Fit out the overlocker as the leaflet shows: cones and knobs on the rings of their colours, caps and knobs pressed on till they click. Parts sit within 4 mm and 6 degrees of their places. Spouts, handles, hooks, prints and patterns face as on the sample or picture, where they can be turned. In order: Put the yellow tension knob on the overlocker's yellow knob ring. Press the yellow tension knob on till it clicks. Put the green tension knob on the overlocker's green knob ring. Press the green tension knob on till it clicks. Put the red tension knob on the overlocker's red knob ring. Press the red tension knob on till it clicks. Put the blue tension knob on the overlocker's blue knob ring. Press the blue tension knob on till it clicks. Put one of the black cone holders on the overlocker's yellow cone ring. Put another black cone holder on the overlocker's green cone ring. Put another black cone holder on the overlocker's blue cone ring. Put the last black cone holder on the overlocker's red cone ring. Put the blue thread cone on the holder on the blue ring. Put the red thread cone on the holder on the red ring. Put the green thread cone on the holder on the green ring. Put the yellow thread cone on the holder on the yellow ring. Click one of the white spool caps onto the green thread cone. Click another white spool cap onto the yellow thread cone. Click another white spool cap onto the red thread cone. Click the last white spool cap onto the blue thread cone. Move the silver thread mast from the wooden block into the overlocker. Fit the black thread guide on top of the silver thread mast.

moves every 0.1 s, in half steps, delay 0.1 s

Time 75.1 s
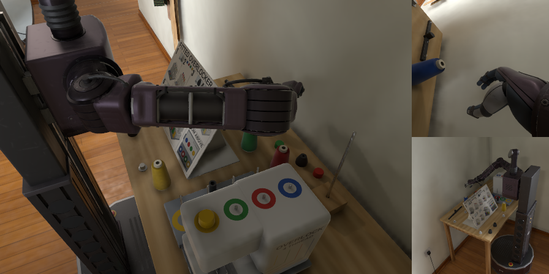C546 R566647431551582525517462591048t513509605i520569605m505569605r492534555l482533550e522581348

hold
hold
R498498501500500500500
hold
R496502502500506504500e501506502
R496508502500518513500e501506506
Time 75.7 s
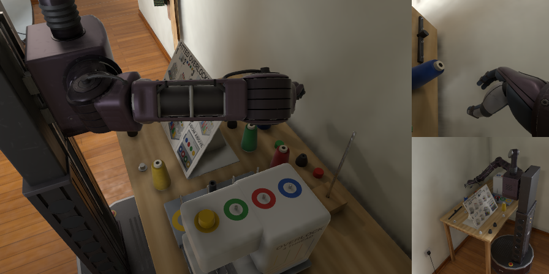C546 R566648432547586521527463589048t513509605i520569605m505569605r492534555l482533550e522579350

R496512502502528521500e502506512
R496514502501532524500e502504517
R497514499501532524500e501506511
R495514496500532522500e502516508
R493514495500532522500e501518502
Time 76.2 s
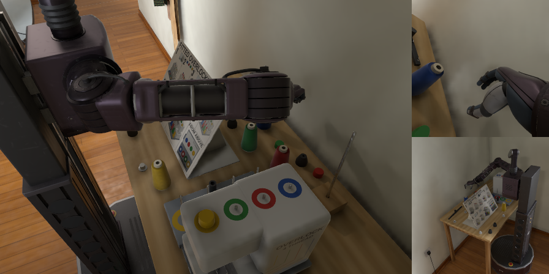C546 R565652431534593512555470578048t513509605i520569605m505569605r492534555l482533550e522582353

R492516493500534522500e501516506
R494516492499534521500
R494516492499534519500
R493516490500536518500
R493518490500536518500
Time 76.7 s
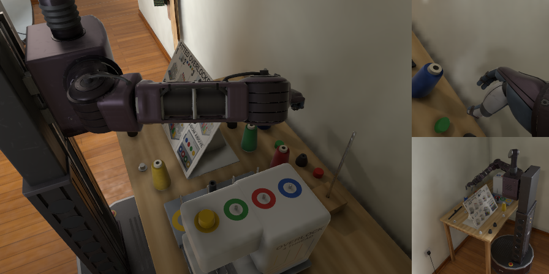C546 R563656429519598505578482560048t513509605i520569605m505569605r492534555l482533550e523584356

R492522489499536516500
R492526489498536514500e502510521
R493532486498536514500e500516522
R494540488499536512500e499524519
R494552488500532509500e499536523
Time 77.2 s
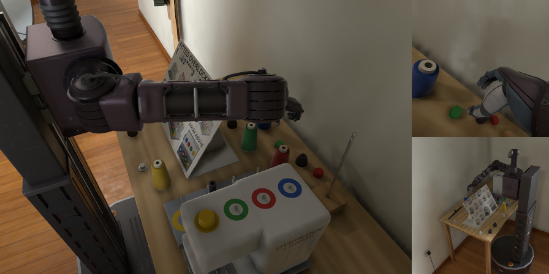C546 R562663426506600501595494531048t513509605i520569605m505569605r492534555l482533550e523587360

R493566490500526504500e496544522
R492566493499516503500
R492552497499508503500
R495532498498502501500
R496516500498500501500
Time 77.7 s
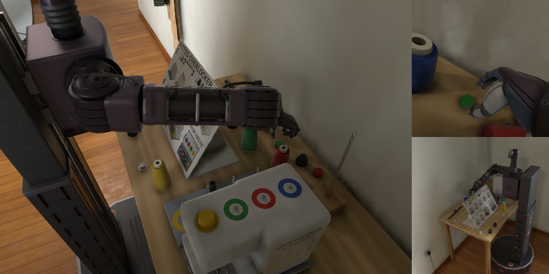C546 R560678423500600500599500512048t513509605i520569605m505569605r492534555l482533550e522597365

hold
hold
R498498501
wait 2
R498514501
R498528501501500497500
